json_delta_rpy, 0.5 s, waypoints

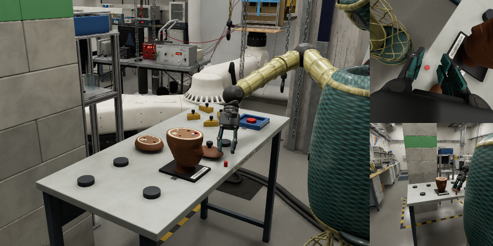R 517 -180 87, -5 57 -82, 100 8 0, 40. Base. Camera 228 1158 686, 31 -89 -34, -94 -33 1

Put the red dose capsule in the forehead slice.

{"arm": {"position": {"x": -0.7, "y": 4.2, "z": -41.6}, "rotation": {"roll": -0.4, "pitch": 0.0, "yaw": 0.1}}}
